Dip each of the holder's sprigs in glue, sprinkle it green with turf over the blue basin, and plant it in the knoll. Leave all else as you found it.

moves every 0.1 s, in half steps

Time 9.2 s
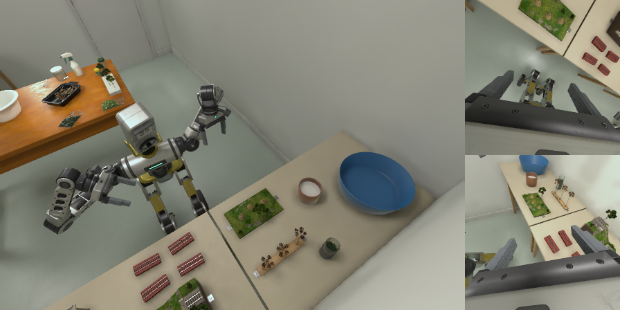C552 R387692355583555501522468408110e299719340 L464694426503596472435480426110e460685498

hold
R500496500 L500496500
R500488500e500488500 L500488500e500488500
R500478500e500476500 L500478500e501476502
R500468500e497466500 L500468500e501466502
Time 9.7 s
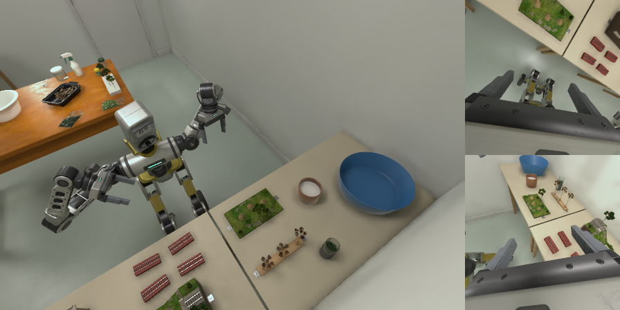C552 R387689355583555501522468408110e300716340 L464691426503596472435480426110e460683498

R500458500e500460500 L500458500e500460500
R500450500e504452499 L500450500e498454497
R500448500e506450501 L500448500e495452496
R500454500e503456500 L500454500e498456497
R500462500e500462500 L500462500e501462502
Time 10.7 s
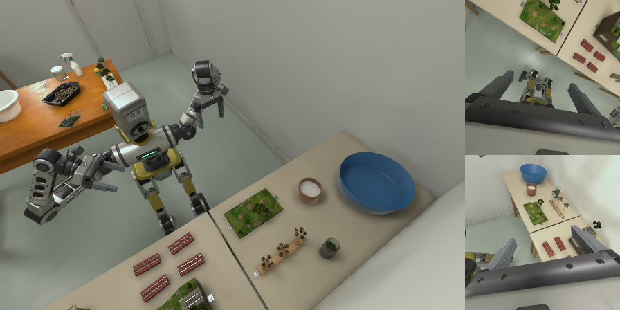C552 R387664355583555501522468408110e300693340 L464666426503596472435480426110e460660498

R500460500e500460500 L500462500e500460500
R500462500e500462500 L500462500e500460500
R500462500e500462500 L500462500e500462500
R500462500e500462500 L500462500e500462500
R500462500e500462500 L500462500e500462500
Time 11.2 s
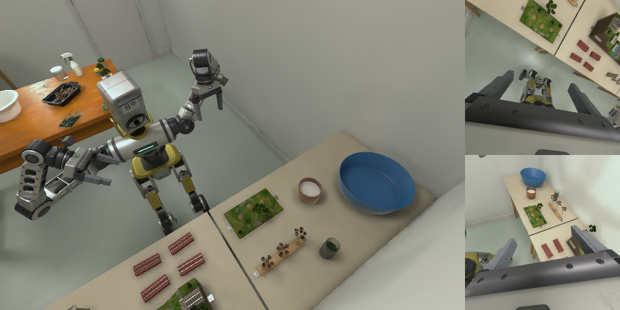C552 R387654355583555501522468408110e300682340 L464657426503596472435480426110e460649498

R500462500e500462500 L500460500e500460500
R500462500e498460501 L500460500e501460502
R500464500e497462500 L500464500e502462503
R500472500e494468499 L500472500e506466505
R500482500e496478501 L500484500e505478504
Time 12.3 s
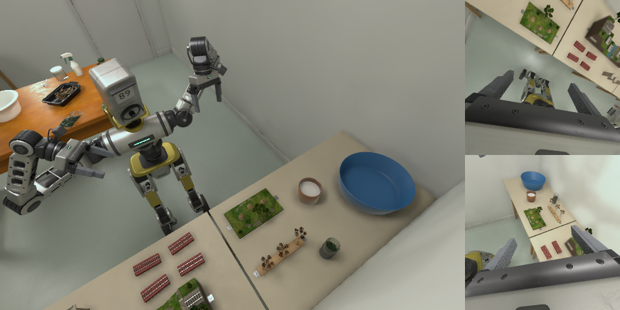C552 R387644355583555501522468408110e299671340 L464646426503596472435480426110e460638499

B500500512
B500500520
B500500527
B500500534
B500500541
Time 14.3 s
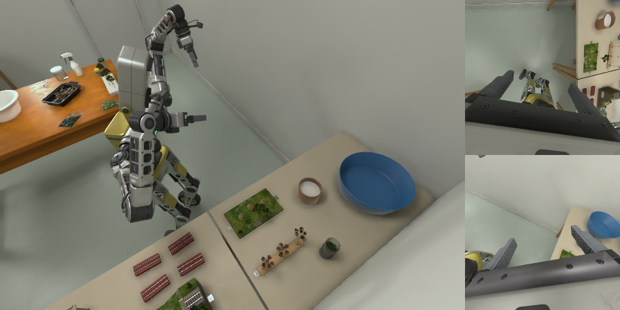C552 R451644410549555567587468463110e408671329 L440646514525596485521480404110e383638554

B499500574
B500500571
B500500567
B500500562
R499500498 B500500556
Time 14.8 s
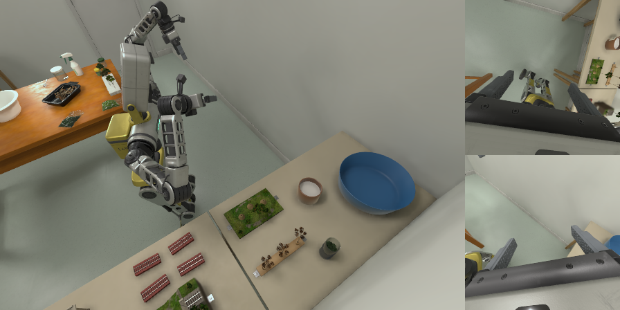C552 R457644433530555578594468487110e437671345 L420646531528596492545480413110e354638555

B500500550
B500500543
L502500499 B500500536
B500500529
B500500523
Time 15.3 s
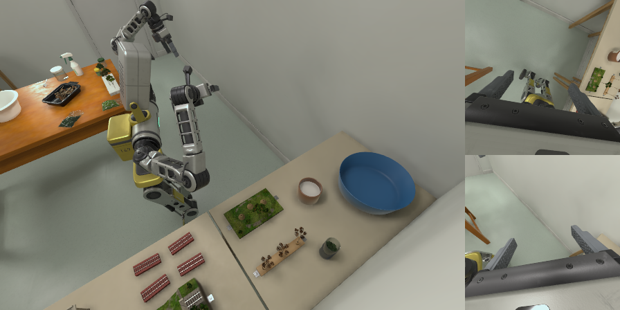C552 R458644447519555581595468500110e452671357 L408646538528596496557480420110e337638551

B500500515
R500500497 L502500499 B500500507
B502500501
B509500500
B518500500
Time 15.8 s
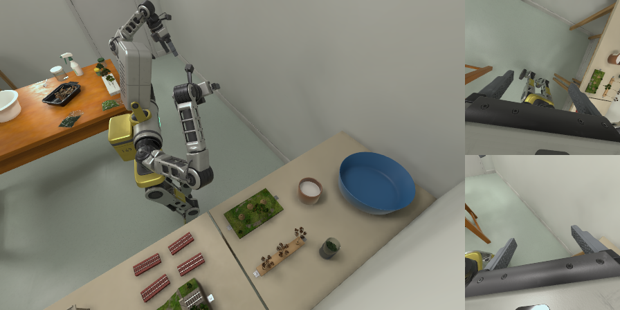C552 R460644448517555582595467502110e456671360 L408646539529596497558480421110e336638551

B527500500
B535500500
B542500501
B549500501
B555500500
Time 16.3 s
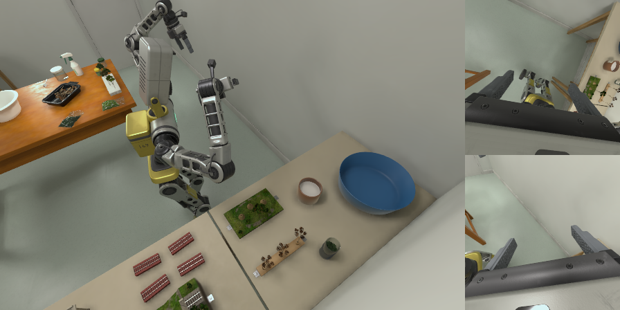C552 R482644455517555582595467502110e475671366 L429646545529596497558480421110e355638557

B559500500
B563500501
B567500501
L501500502 B569500501
B569500500
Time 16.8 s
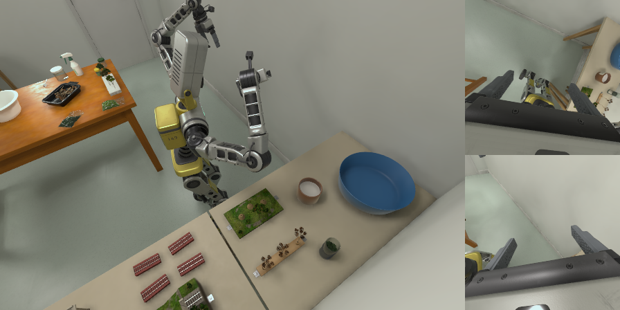C552 R517644466517555582595468502110e509671376 L464646556528596497559480421110e388638567

B569500500
B568500501
B566500501
B563500500
B559500500
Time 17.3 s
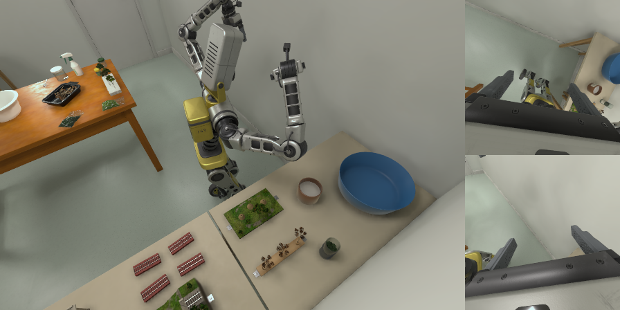C552 R551644476517555582595468503110e545671387 L499646567528596497559480421110e423638577

B554500501
B547500501
B540500500
B533500500
B526500500
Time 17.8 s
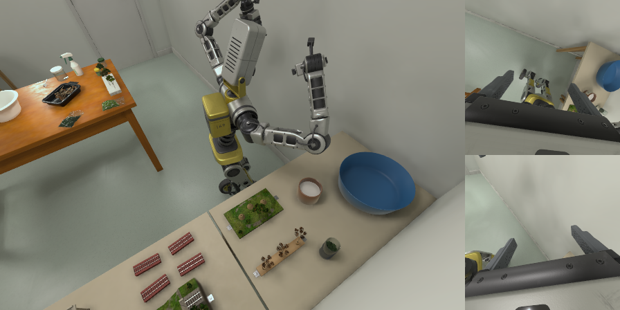C552 R573644483516555582595468503110e569671394 L520646573528596497559480422110e447638585

B517500500
B508500500
B502500498
B501500492
B502500483
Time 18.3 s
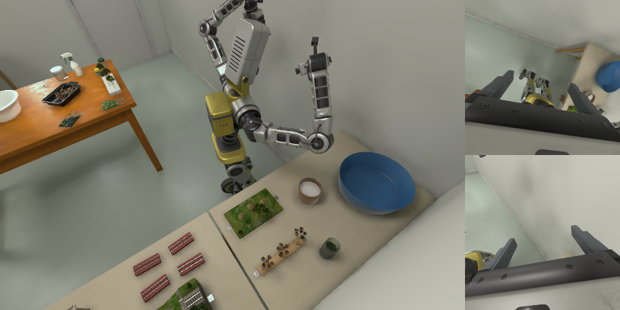C552 R576644483518555581595468501110e572671395 L525646574528596497557480421110e452638586

B504500474
B506500466
L502500499 B507500459
B508500452
R500500497 B508500445
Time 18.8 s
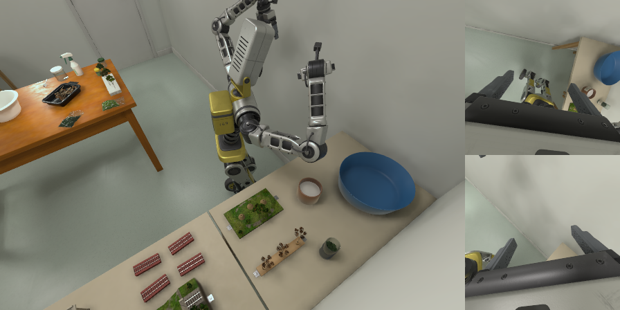C552 R579644469530555578594468487110e563671384 L542646567527596492545480413110e470637590

B509499439
B510499434
B511499429
L502500499 B511499425
B512499422
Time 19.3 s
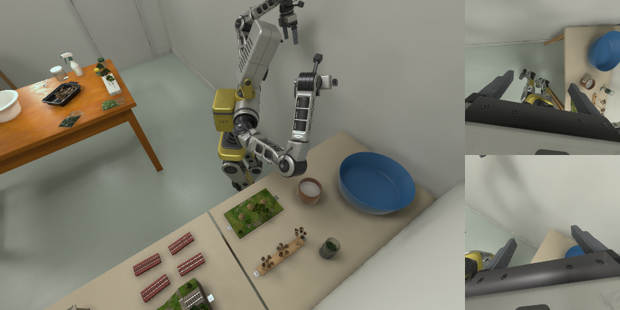C552 R577644445549555567587468463110e540671368 L568646549524596485520480404110e504637591

B512499420
B512499418
B512499418
B512500419
B512500420
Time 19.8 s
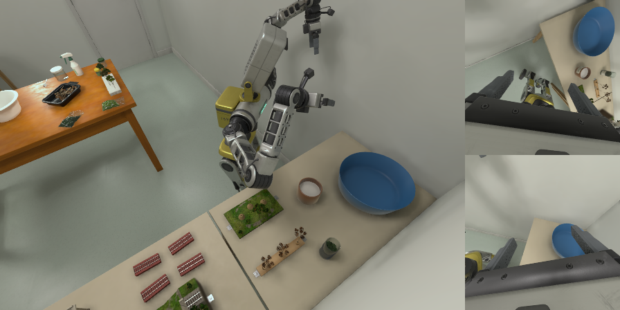C552 R568644419568555549571468438110e509671357 L591646521519596479490480403110e542637580

B511499422
B511499426
B511499430
B510499434
B509499439
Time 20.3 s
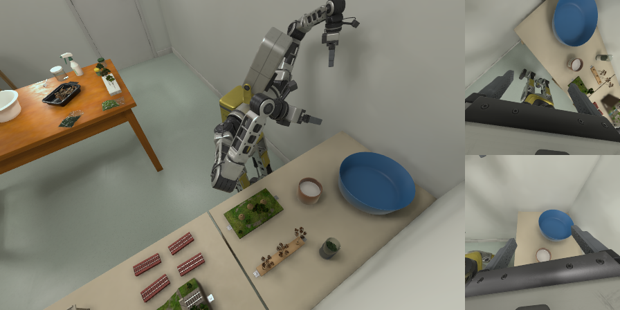C552 R554644399578555529552468421110e479671355 L603646491512596474464480409110e573637561

B508500446
B507500453
B506500460
R501500502 L500500503 B505500467
B503500475
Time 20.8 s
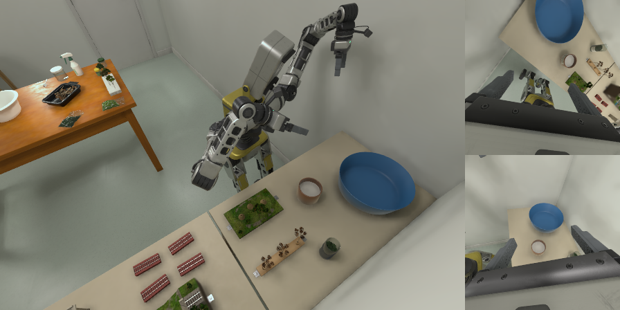C552 R543644390582555516539468414110e461671359 L606646473508596473450480416110e588637545

B502500484
R501500502 B501500493
L501500502
hold
hold
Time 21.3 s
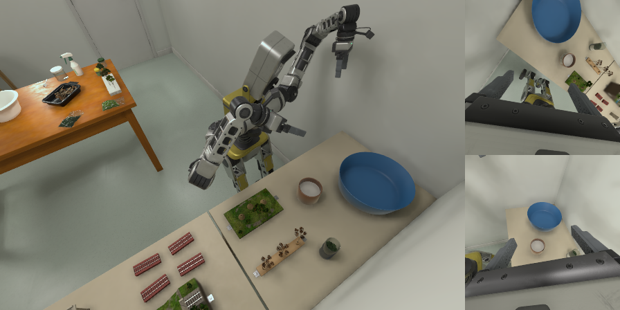C552 R542644389582555514537468413110e458671360 L606646471508596472448480417110e591638542

hold
R518508494500508500494 L519518495502494499495
R539516485500516500481 L541538494504488495490
R560526477499522498500 L564556494505484494500
R571534471499528496487 L574568499507482492500
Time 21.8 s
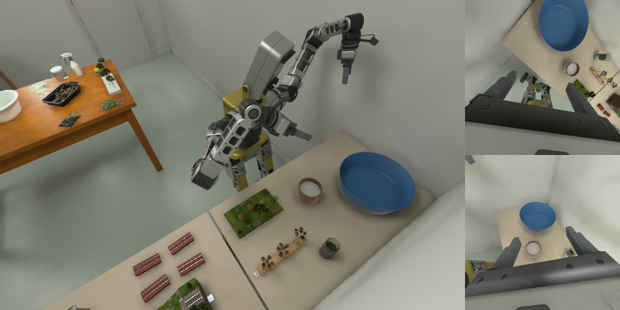C552 R551648385584555503525467409078e461670359 L616655470513596476456484412100e593640543

R573542464498530494500 L576578508507484492500
R571544461496530491487 L573580517507486492500
R569548458493526488500 L569580525507490492500
R563550454490522487487 L564582532507494492500
R558554451489518486500 L558584534504500495500
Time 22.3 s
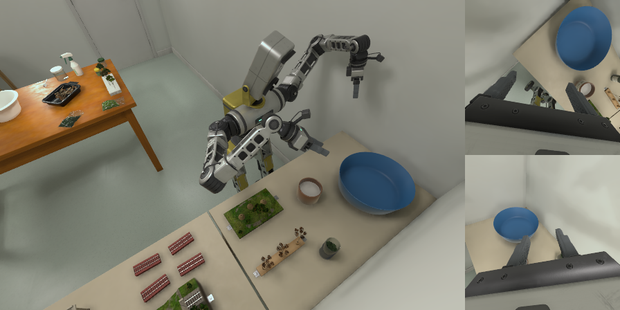C552 R570661374586546479499461408052e468675358 L635678476521596484464493407100e602652547

R553556450488514484487 L552588529500506497500
R547558449487508482500 L541592504493520500500e531596521
R541560449487502482491 L532590473484532505500e526584511
R533562447484498482500 L521580441474534509500e526566495
R525566446484494482500 L511570419471532512500e531554481
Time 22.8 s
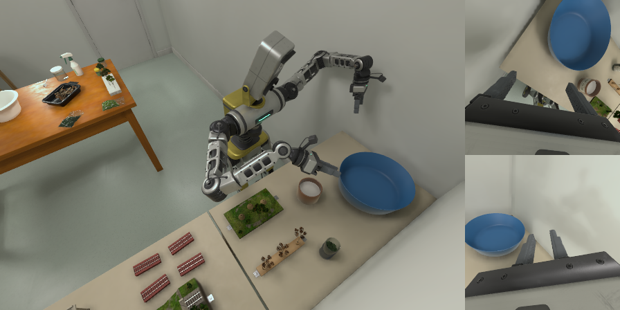C552 R582678360592528472489450414030e468689357 L645701470511593466444477420100e610675551

R517570450482488483500 L503558405471530515500e540554467
R508572451484484485500 L498550398472526516500e545564453
R499572456484482485500 L491544396474524515500e545574443
R489574458485482486497 L487540397475520514500
R475572461488484491500 L483534395478516514500
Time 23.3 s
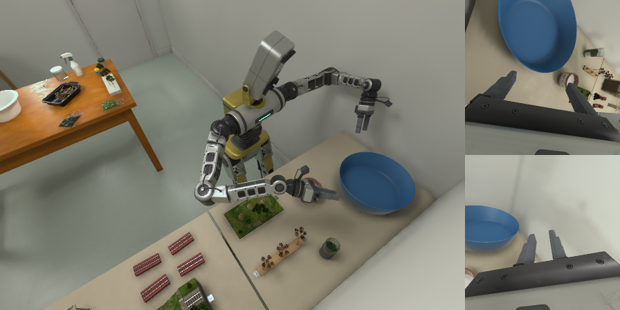C552 R582696349597513482493440420027e458702359 L643713445490583445433454442100e622694537

R465570461492486493500 L480530395480514513500
R455566464495490496500 L476524395484512509500
R445560464500494500500 L471520396489510508500
R436554466506498501500 L465518398494510505500
R429548466510502503500e455470514 L462516401497508502500
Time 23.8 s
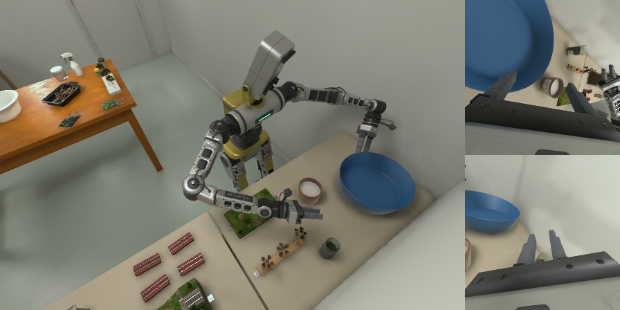C552 R569714338599510489498438421027e446693361 L637720416476574437432441456100e628710512

R424546470512504503500e455484517 L458514401497506500500
R423540471512506503500 L456512403499504498500
R419536473514508502500 L453514405501504494500
R417536477517510500500 L451514406503502490500
R417534480519510498500 L448516409503502488500
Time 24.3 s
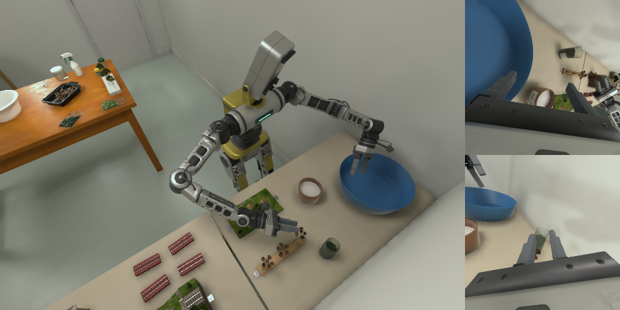C552 R547724330598513484493449414027e432690367 L624724390475575439428443459100e627713487

R417534480518510497500 L447518410501502484500
R418536484518512497500 L446520413498502481500
R418542487520512497500 L445522414497502480500
R420546490523512497500 L443526415495502476500
R426554491525514496500 L443528415492504473500
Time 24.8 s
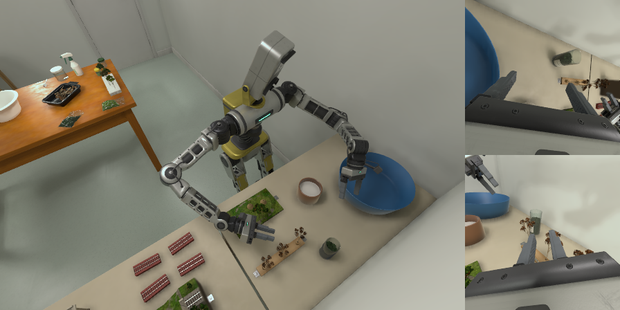C552 R525735326596514476482467408027e420692375 L609730365488578439418457461100e619713466

R431562492526514498500 L443532418490506470500
R438568487527516499500 L443534418486508468500
R445568474527518499500 L441538419481514465500
R454568459526520501500 L441538422478518461500
R467560450521520501500 L444538429478520464500
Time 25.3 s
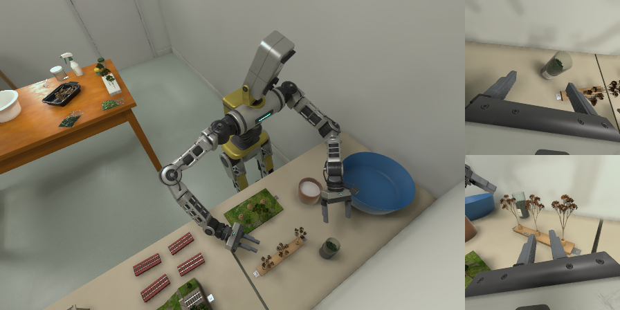C552 R507755319591522464465492407027e419694377 L592740341505568427404484478100e607715451

R477550447517518502500 L447534440477520467500
R486536455514514502500 L459528456481518472500
R490524467508512501500 L470520470485514481500
R494510482 L486510485493508490500
hold
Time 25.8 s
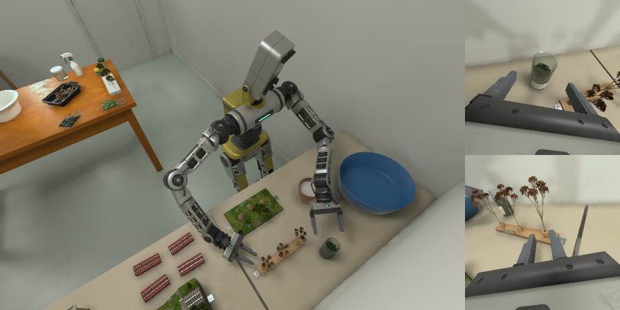C552 R504762310587526457455500410027e425696372 L583745331508557418400500491100e599718446

R500500500
hold
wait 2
R511502494 L500514487497500500496
R523504487500500500497 L502528473
R528506484500498500500 L502538463497502500500
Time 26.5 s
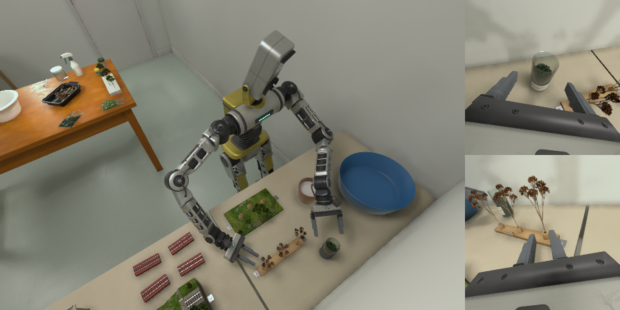C552 R507762309587526457455500410025e427697371 L584748329508556418400500491096e596718444

R530506483500498500496 L503540460494502499496
R530506483 L503540460493502500500
R528506484 L503540460493502500496
R524506485498500501500 L503534465
R519504488 L501524474497500500496
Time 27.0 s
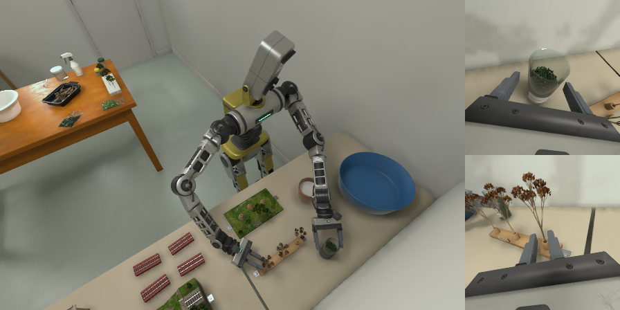C552 R514764304587526458456499410021e434699367 L585759318506552415400500493088e583717436

R511502494 L500512487
hold
hold
R500500500500500500496 L502500499500500500496
hold
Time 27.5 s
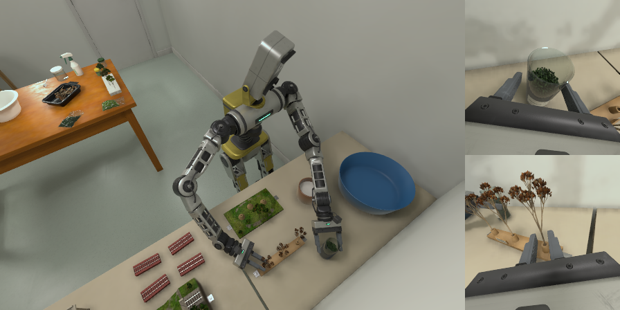C552 R516764304587526458456499410020e435700366 L585761317506552415400500493080e578716434

R500500500500498500496 L500498500500500500496
R500500500500498500496
R500498500500500500496 L500500500500500500496
R500500500500500500496 L500502500
L500500500500500500496
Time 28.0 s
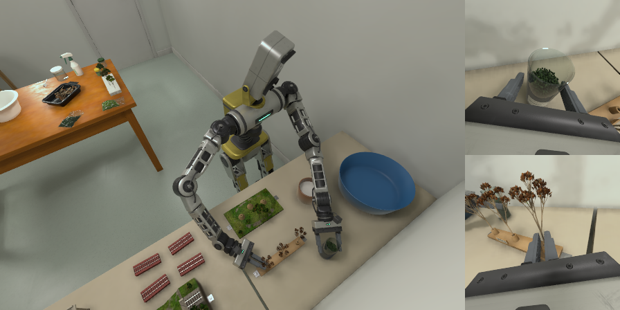C552 R516764304587526458457499410009e435700366 L585761316506552415400500493072e578716434

R500500500500500500497
L500500500500500500496
R500500500500500500497
L500500500500500500496
hold
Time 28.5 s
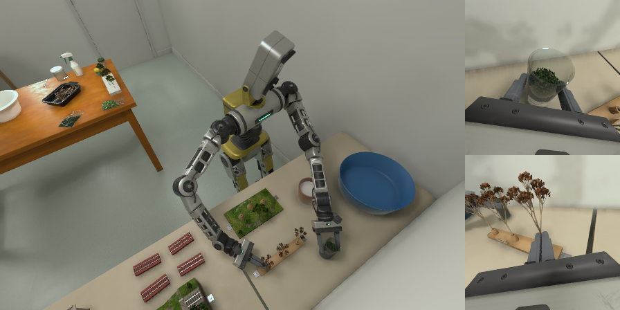C552 R516764304587526458457499410001e435700366 L585761317506552415400500493060e578716434

L500500500500500500496
hold
R501500502500500500506 L500500500500500500496
hold
hold
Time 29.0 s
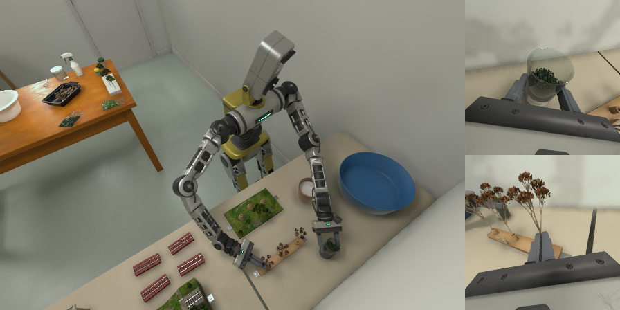C552 R516764304587526458457499410002e435700366 L585761316506552415400500493057e578716434

hold
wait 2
R500478500 L498488501500502500500
R500454500 L498474501500506500500
R501438502 L501464502500508500500
R504436502503498498500 L502460503500508500500
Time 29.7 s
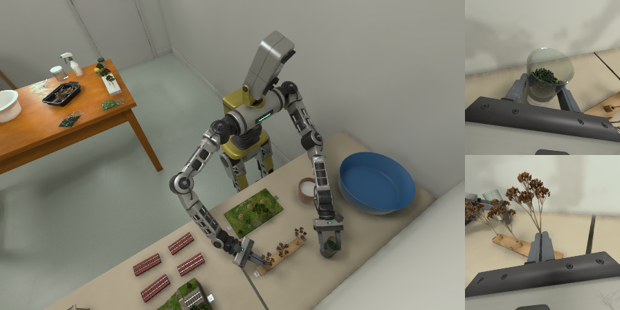C552 R516756304587526458457499410002e431696368 L585756317503552414400500496057e582715435

R512424506512498489500 L512460506503506500500
R523412510519500478500 L524460509506506501500
R529404515527502469500 L535460513508504501500
R533404520535502463500 L545460516510504500500
R537420529542500463500 L547460519510504500500
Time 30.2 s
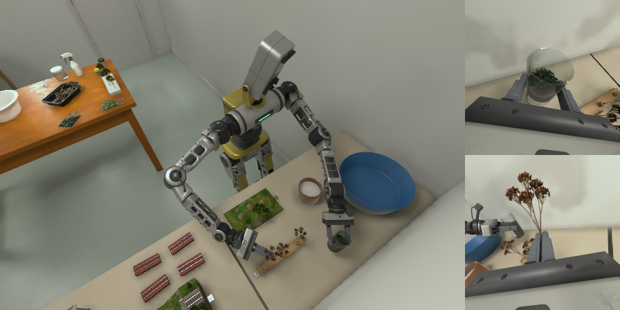C552 R522732307591515462459527413002e425690371 L592745320499557418400500501057e591710437

R541442537545498466500 L547458522510506500500
R544464545547496469500 L545458523508508501500
R545478549548494474500 L544456525508508501500
R546488551550494477500 L542458526507508500500
R546492551553494480500 L541458527506510501500
